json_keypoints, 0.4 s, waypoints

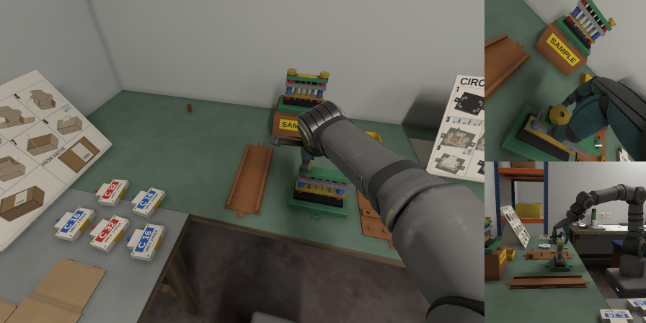R 468 116 934, -1 0 -100, 98 -19 -1, 21, tips 12 16 105, 13 62 106, 6 37 58. Base. Camera 19 178 1344, 71 17 -69, 23 -97 0
{"arm": {"points": [469.1, 116.1, 1054.3, 447.8, 119.9, 934.6, 487.7, 112.1, 934.1], "thumb": [12.3, 16.3, 104.5], "index": [12.7, 62.2, 105.6], "middle": [5.7, 37.0, 58.3]}, "base": [0.0, 0.0, 0.000]}

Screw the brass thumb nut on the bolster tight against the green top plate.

{"arm": {"points": [470.3, 115.4, 1055.8, 453.1, 102.2, 936.0, 484.6, 128.0, 935.6], "thumb": [12.6, 16.2, 104.5], "index": [12.0, 62.1, 105.6], "middle": [4.7, 37.0, 62.4]}, "base": [-0.1, 0.0, 0.000]}
